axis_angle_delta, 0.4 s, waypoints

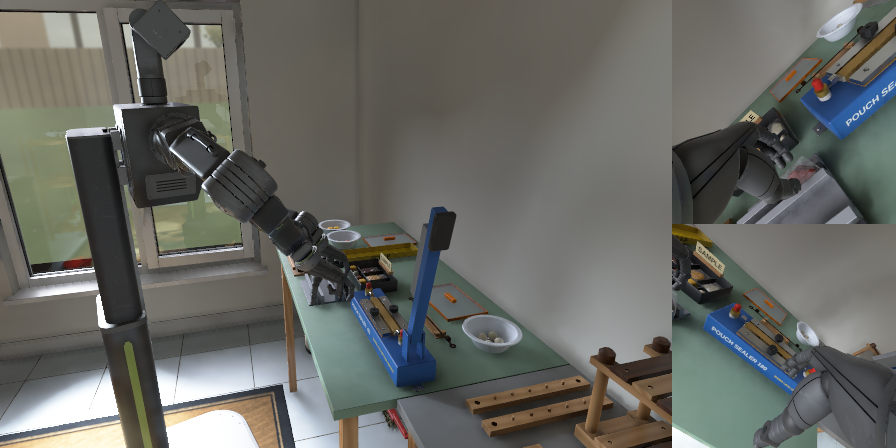R 344 -360 142, 0 0 -100, 94 -34 0, 74, tips 13 -4 105, 20 83 106, 6 83 105, -9 34 55, -18 33 50. L 492 -133 68, 0 0 -100, -96 26 0, 20, tips 13 -23 105, 20 -56 105, 5 -55 105, -8 -33 56, -18 -33 50. Base. Camera -105 -1188 652, 47 83 -32, 87 -50 -2

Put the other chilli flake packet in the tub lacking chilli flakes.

right position: 0.0 0.1 0.0; rotation: -1.00 0.00 -0.02 0.2; gripper: 7.4; thumb: 0.0 0.0 0.0; index: 0.0 0.0 0.0; middle: 0.0 0.0 0.0; ring: 0.0 0.0 -0.1; little: 0.0 0.0 0.0
left position: 0.0 0.0 -0.6; rotation: -0.54 -0.39 0.75 0.2; gripper: 2.0; thumb: 0.0 0.1 0.0; index: 0.0 -0.1 0.0; middle: 0.0 0.0 0.0; ring: 0.0 0.0 0.0; little: 0.0 0.0 0.0
base: 0.0 -0.1 0.0
